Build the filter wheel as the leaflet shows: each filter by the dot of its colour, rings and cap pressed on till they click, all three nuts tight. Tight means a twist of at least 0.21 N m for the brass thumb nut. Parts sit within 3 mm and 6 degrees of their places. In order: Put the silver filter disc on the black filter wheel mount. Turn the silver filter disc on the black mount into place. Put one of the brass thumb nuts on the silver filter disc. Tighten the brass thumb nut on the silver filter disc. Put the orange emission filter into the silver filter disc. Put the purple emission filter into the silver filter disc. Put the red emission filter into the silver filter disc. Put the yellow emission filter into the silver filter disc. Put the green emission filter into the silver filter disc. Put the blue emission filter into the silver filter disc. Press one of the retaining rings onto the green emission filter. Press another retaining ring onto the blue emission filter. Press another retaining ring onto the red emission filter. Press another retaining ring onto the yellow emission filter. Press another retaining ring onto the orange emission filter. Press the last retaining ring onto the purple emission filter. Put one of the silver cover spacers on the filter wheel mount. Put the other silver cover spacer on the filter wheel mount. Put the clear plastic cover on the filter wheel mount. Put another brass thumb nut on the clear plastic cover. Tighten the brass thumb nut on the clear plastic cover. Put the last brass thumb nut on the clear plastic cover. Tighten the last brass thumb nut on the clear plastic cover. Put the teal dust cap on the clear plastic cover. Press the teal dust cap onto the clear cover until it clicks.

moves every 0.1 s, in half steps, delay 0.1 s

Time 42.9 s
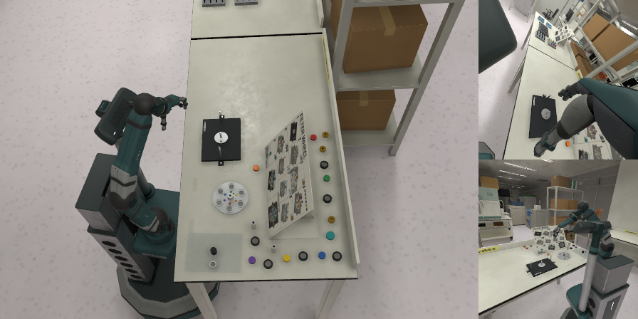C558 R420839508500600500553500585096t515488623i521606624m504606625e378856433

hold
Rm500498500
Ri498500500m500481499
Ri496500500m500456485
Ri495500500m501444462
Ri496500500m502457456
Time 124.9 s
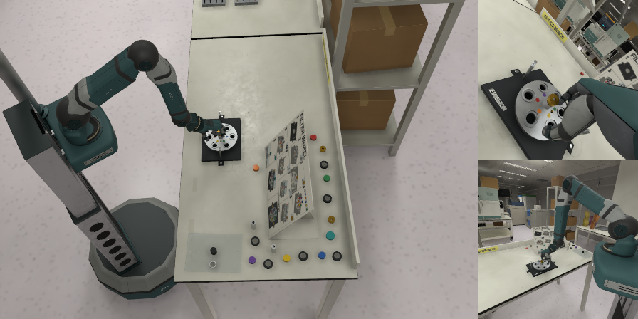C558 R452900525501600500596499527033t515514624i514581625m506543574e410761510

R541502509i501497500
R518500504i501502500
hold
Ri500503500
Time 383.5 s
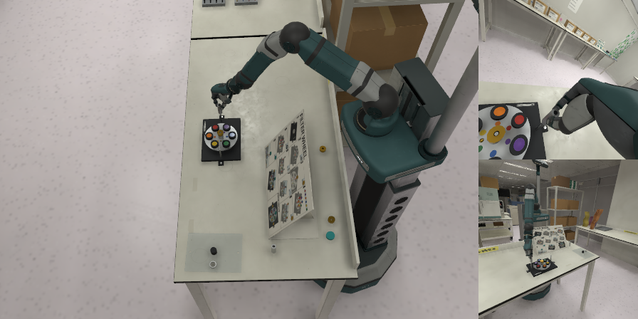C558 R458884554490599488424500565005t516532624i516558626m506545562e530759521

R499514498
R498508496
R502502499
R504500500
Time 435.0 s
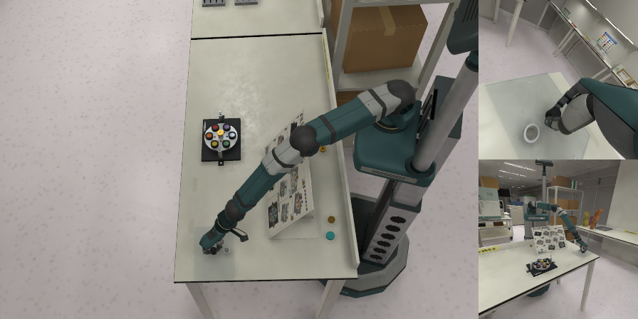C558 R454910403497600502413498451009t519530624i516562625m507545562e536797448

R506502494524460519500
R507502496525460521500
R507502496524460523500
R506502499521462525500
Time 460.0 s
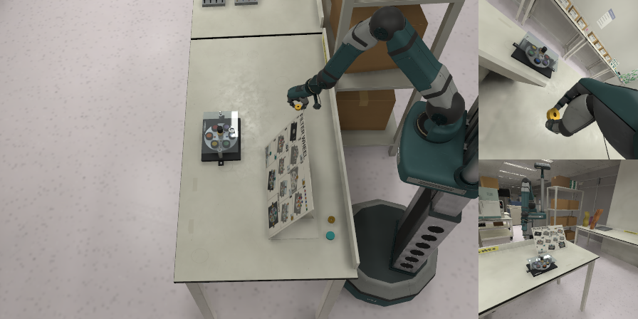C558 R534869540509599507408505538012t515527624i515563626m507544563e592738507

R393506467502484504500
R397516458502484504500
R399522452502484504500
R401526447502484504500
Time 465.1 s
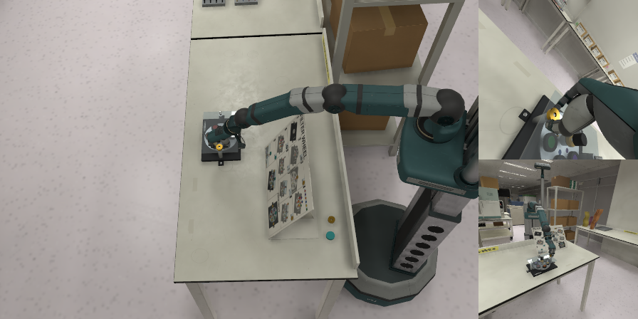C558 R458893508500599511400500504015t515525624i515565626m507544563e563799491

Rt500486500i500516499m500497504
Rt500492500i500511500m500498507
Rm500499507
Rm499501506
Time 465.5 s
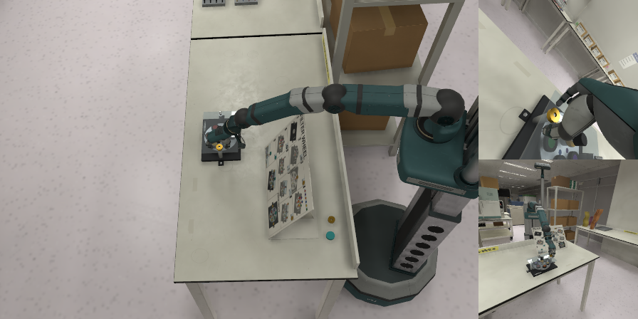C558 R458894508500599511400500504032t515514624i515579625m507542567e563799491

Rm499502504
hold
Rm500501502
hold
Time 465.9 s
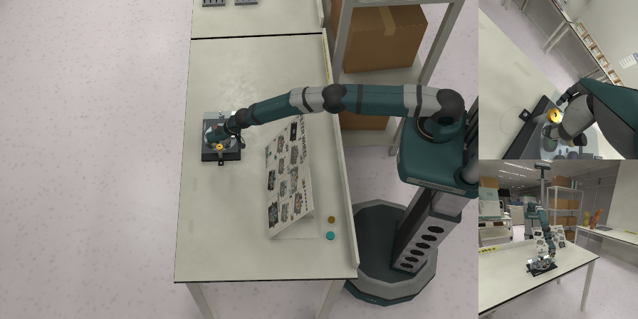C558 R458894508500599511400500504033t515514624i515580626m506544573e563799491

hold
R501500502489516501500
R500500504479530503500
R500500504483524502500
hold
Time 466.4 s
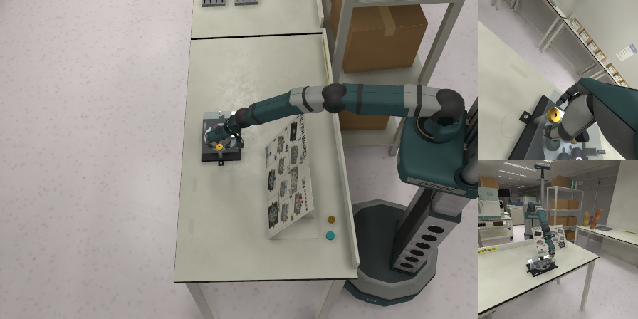C558 R458894508500600503401499514033t515514624i515580626m506544574e563799492

hold
R503500480500498500500
R509502466500496500500
R532502471500496500500
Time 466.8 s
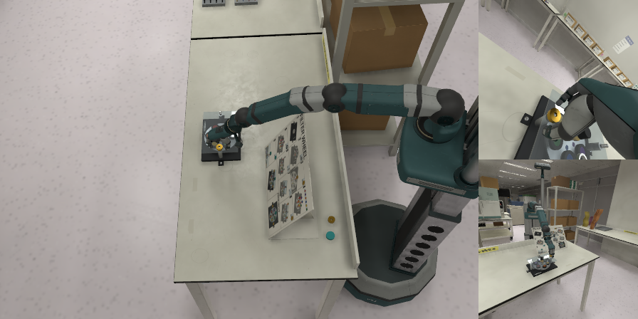C558 R458894507499600500402499518033t515514624i515580626m506544574e563798491

R552502488
R535498502
R501500511499502498500
R485502519i499496499
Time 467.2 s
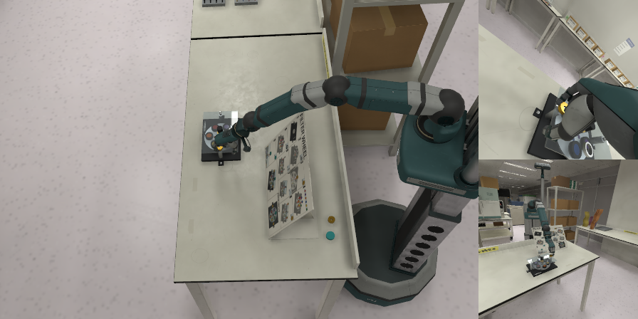C558 R465894503499600500401499516034t515514624i516583626m506544574e563788490

R488500525500504500500
R496500527
R504498528500504500500i498497500
R510500527500504500500
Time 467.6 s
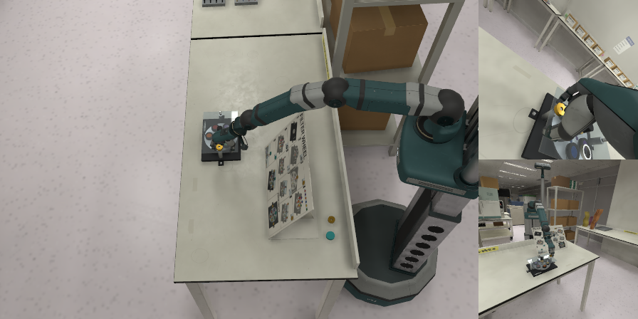C558 R463894506499600500402499518034t515514624i516583625m506544574e564791492

R516500521500504500500i499493500
R523500517i500492500
R521500514i500491500
R489500513500502500500i501490499
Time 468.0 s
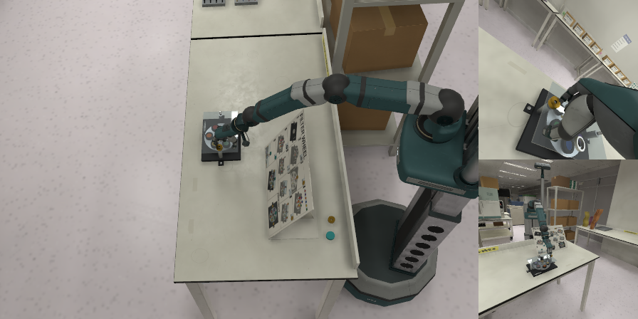C558 R465894510499600500402499520035t515514624i514584625m506544574e564788493

R456500508
R454502475500496500500i501497500
R477502442500490500500i500503501
R520500448i500504501
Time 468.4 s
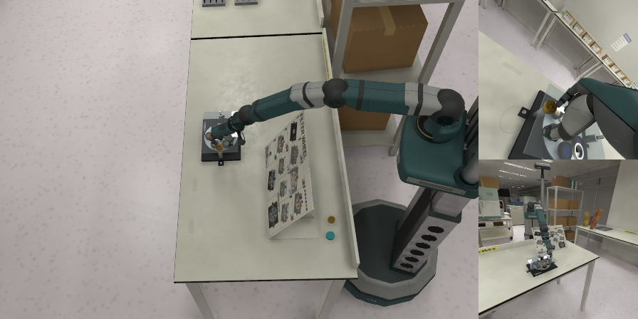C558 R460894510500600500402500520030t515514624i515574625m506544574e564796493

R548498476i500504500
R532498501
R499500512
R485502519499502498500
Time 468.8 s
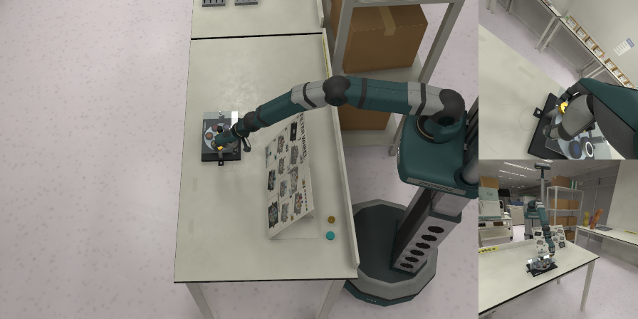C558 R465894502499600500401499516033t515514624i516581625m506544574e563788490

R488500525499504498500
R497500529500504500500
R504500528500504500500
R511500524500504500500i498496500
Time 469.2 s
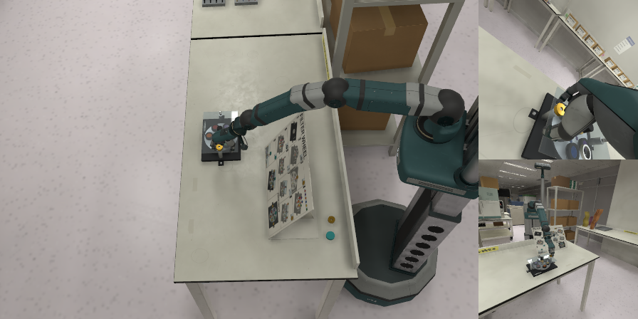C558 R462894506500600500402500518034t515514624i516582625m506544574e563791491

R516500521500504500500
R523500517500504500500i499492500
R521500514i500491500
R490500515i501490500
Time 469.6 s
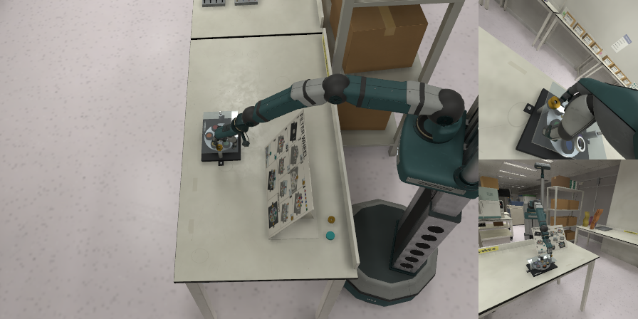C558 R466894510499600500402499520035t515514624i513583625m506544574e564788494

R456502510i502492500
R454502475500496500500i501497500
R479502441500490500500i501502500
R520498448i500504500
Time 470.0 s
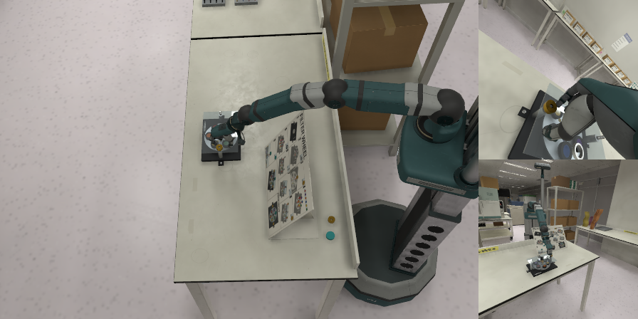C558 R460894510500600500402500519030t515514624i515575625m506544574e564797493

R548498476
R532498501
R499500512500502500500
R485502519499504498500
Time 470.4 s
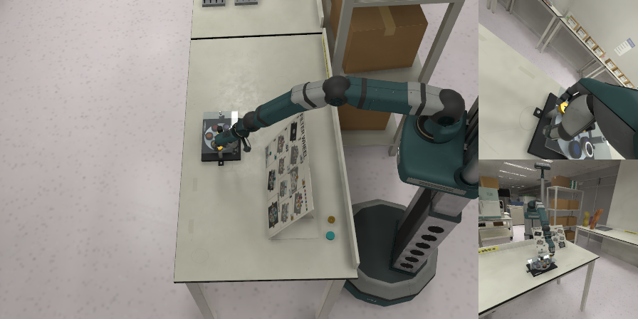C558 R465894503499600501401499516033t515514624i516581626m506544574e563788490

R488500525
R497502529500504500500
R504502528
R511500524500504500500i498496500
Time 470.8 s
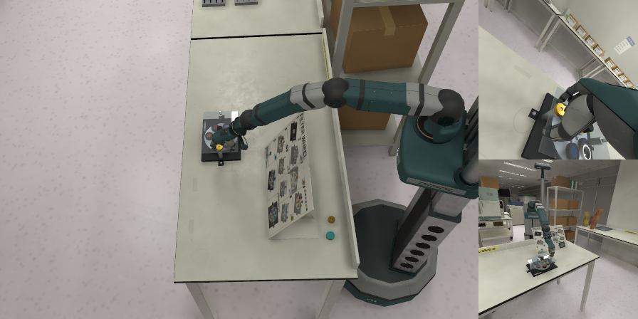C558 R462894506500600500402500517034t515514624i516582626m506544574e563791491

R516500521500504500500
R523500517500504500500i499492499
R521500514i500491499
R490500515i501490499
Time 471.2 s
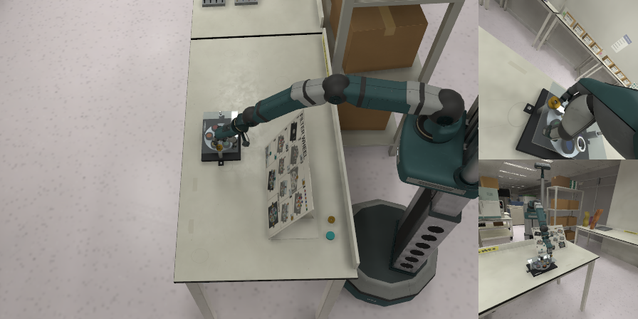C558 R465894510499600500402499520035t515514624i513584625m506544574e564789493

R456500510
R454502475500496500500i501497500
R477502440500492500500i501502501
R520500448500492500500i500504501
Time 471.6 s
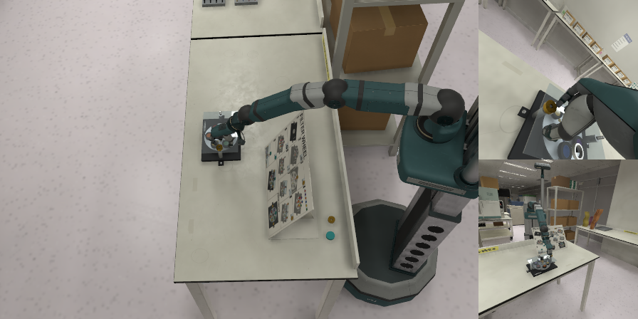C558 R460894510500600500402500519030t515514624i515575625m506544574e564797493

R550498475
R532498501500502500500i500502500
R499500512
R485502519
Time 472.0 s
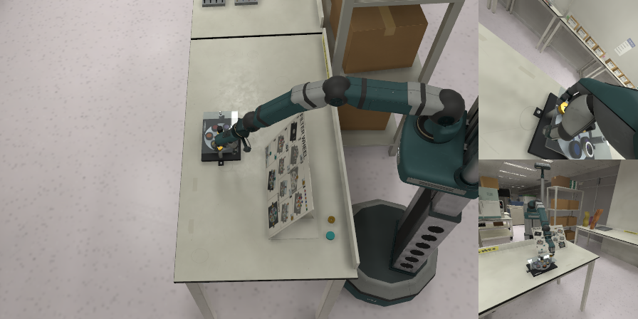C558 R465894502499600500401499516033t515514624i515581626m506544574e563788490

R488500525500504500500
R497500529
R504500528500504500500i498499500
R509500525500504500500
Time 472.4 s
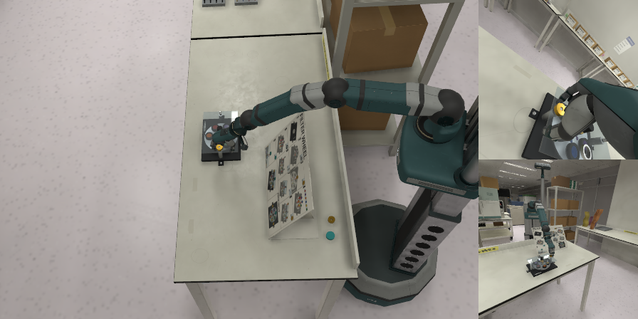C558 R463894506500600500402500517034t515514624i516582626m506544574e563791491

R516500521500504500500i498494500
R523500517500504500500i499493499
R521502514i500491499
R490502515i501491499
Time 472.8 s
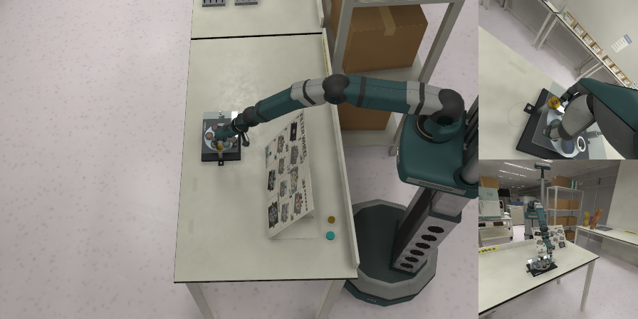C558 R465894510499600500402499520035t515514624i513584625m506544574e564789493

R456500510i502492500
R454500475500496500500i501497500
R478502439500492500500i501502501
R519500447500492500500i500504501
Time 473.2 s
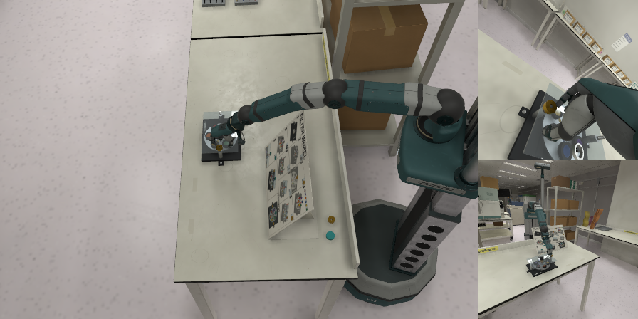C558 R460895510500600500402500519030t515514624i515575625m506544574e564797493

R548498476
R533498502i500502500
R500500513500502500500
R485502519500504500500
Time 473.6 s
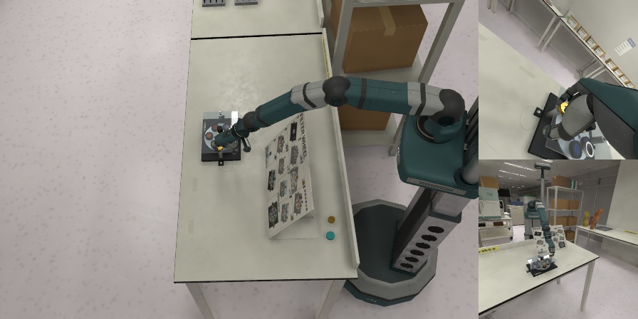C558 R465894503500600501401500516033t515514624i516580626m506544574e563789490

R488500525
R496500527500504500500i498501500
R504500528500504500500
R510500527500504500500i498496499
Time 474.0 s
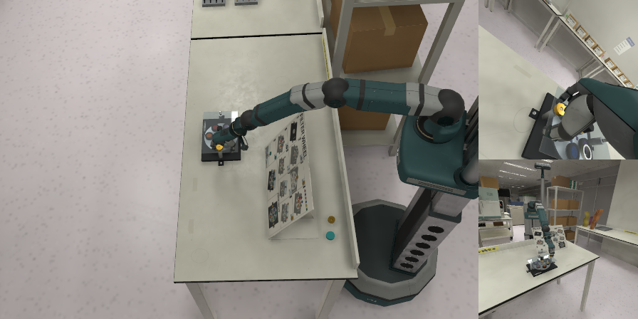C558 R463894505499600501401499517034t515514624i516582626m506544574e563791491

R514500522500504500500i498494499
R523500517500504500500i499492499
R521500514499504498500i500492500
R490500515i501491500
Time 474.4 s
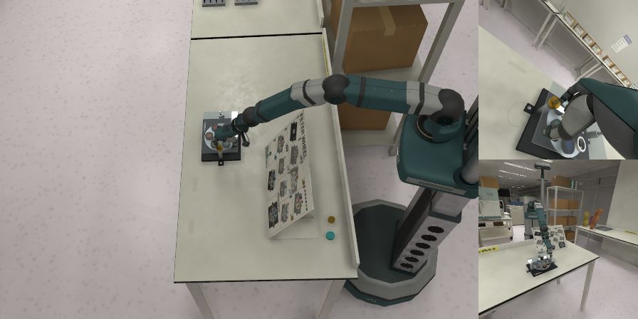C558 R465894510499600501402499520035t515514624i513584625m506544574e564789493

R456500515i502493500
R460502510i501498500
Ri501502500
Ri500504500
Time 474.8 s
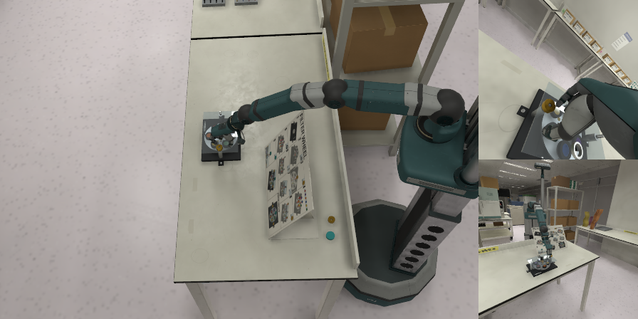C558 R460895512501600500402501521031t515514624i515576625m506544574e564797494

hold
R497500495
R493500465501494502500
R494500435501490502500
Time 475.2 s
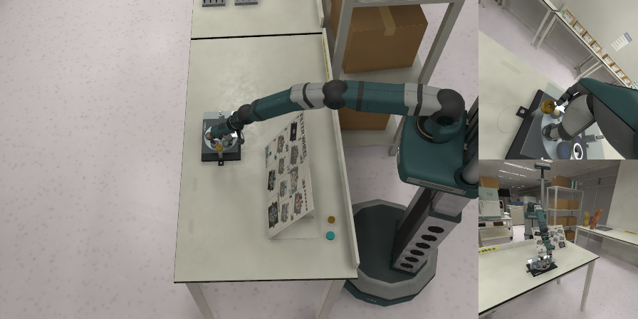C558 R460894512500600500402500521032t515514624i515579625m506544574e564798494

R522500445
R548500476
R533500502
R499500512499502498500
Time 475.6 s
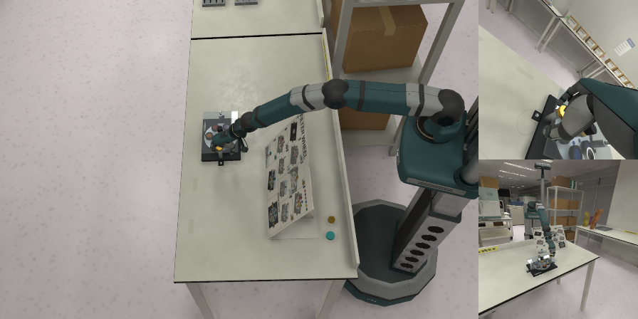C558 R464895502499600500401499516032t515514624i515580625m506544574e563789490

R485502519i499497500
R488500525499504498500
R497500529500504500500
R504500528500504500500
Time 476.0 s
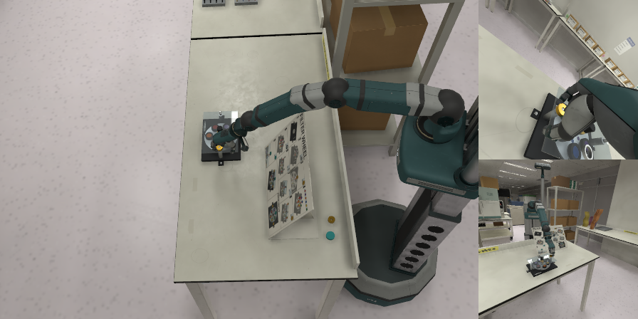C558 R463894504500600500401500517033t515514624i516580625m506544574e563791491

R509500525500504500500i498496500
R516500521500504500500i499493500
R523500517500504500500
R521502514i500491500
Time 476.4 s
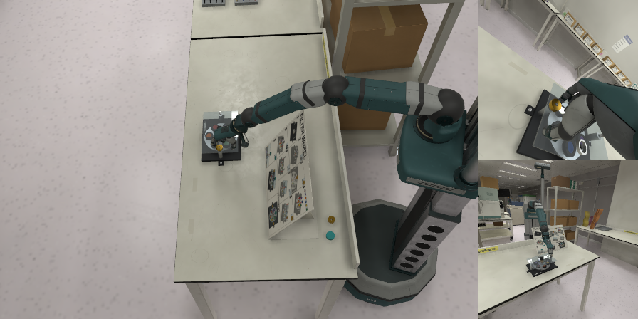C558 R464894509499600500402499519035t515514624i514584625m506544574e564790493

R490502515i501490500
R457500509
R454500475500496500500i501497500
R477502440500490500500i500503500
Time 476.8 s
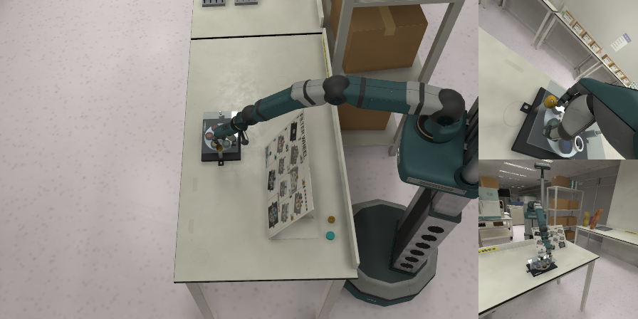C558 R462894512500600500402499521031t515514624i515576625m506544574e564794494

R519500447i500504500
R548500476
R533498502
R500500513500502500500
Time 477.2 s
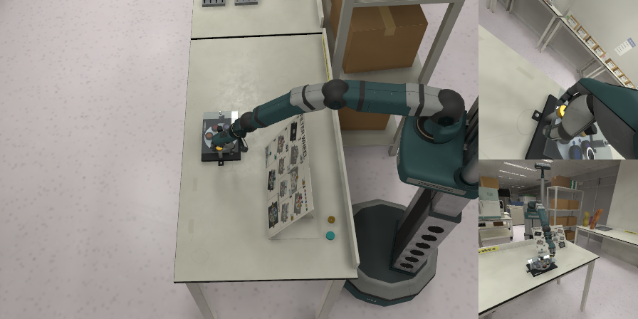C558 R465895502499600500401499516033t515514624i515580625m506544574e563789490

R485500519499504498500
R488500525
R497500529500504500500
R504500528500504500500
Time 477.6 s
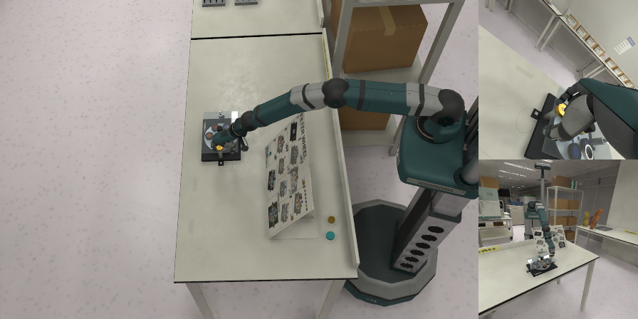C558 R463895504500600500401500517033t515514624i516580625m506544574e563791491

R509500525500504500500
R516500521500504500500i499494500
R523500517i499493500
R521500514i500491500
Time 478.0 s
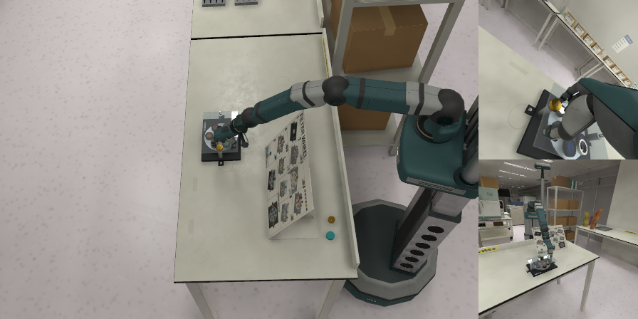C558 R464895509499600500402499520035t515514624i514585625m506544574e564789493

R490500515500502500500i501490500
R457500509
R454502475500496500500
R477502440500490500500i500502500
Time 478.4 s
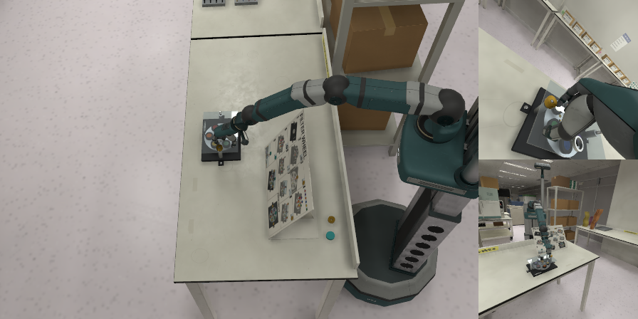C558 R462894512499600500402499521031t515514624i515576625m506544574e564794494

R520500448i500504500
R548500476
R532498501
R499500512499502498500
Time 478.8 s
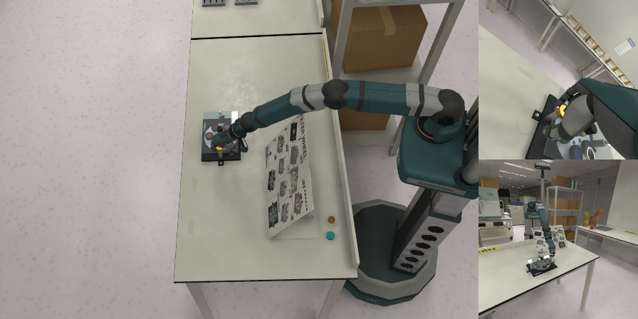C558 R464895502499600500401499516032t515514624i515579626m506544574e563790490

R485500519
R488500525500504500500
R497500529
R504500528500504500500
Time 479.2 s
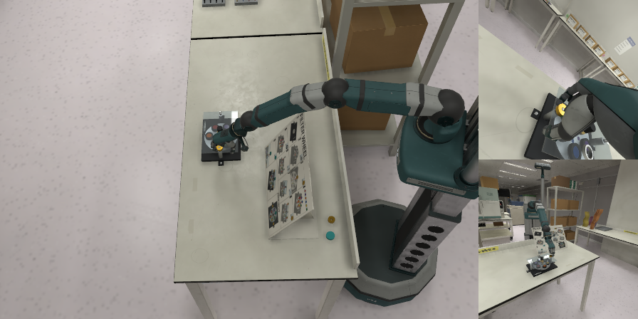C558 R463895504500600500401500517033t515514624i516580626m506544574e563792491

R509500525500504500500
R516500521500504500500i498494499
R523500517500504500500i499493499
R521500514i499491499
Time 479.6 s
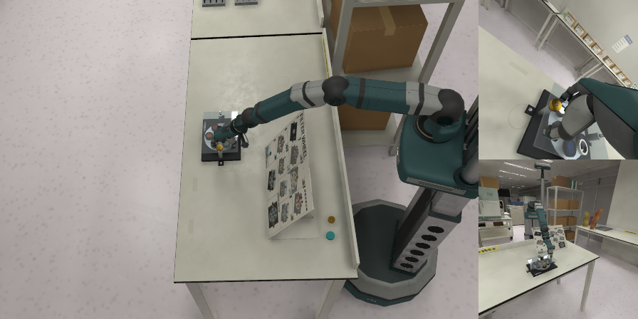C558 R464895509499600500402499519035t515514624i515585625m506544574e564791493

R490500515i501491500
R457500509i501492500
R454502475500496500500i501498500
R477502440500490500500i501502500
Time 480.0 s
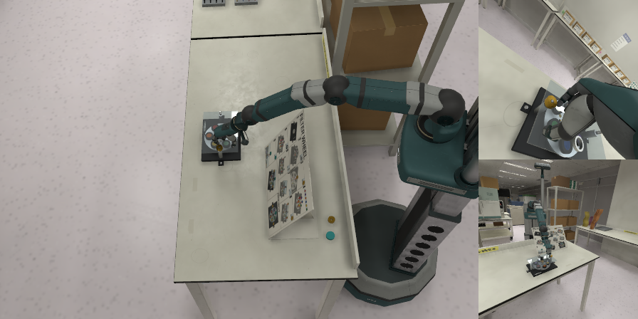C558 R462895512500600500402500521031t515514624i514576625m506544574e564794494

R520498448i501504501
R548498476
R532498501
R499500512500502500500
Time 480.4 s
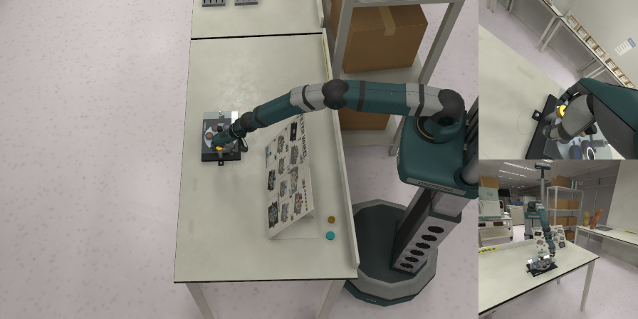C558 R464895503499600500401499516032t515514624i515579626m506544574e563790490

R485502519
R488500525499504498500i498499499
R496500527i498500499
R504500528500504500500
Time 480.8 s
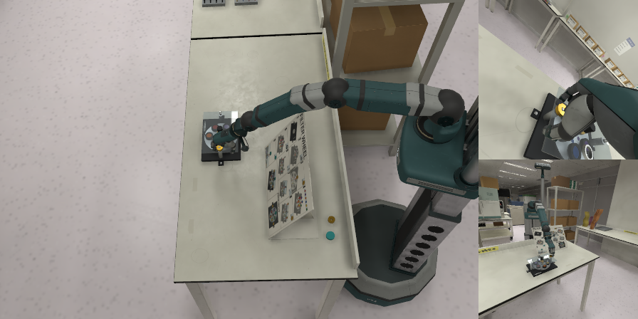C558 R463895504500600500401500517033t515514624i517580626m506544574e563791491

R512500526500504500500
R516500521500504500500i498494500
R523500517500504500500i499492500
R521502514i500491500
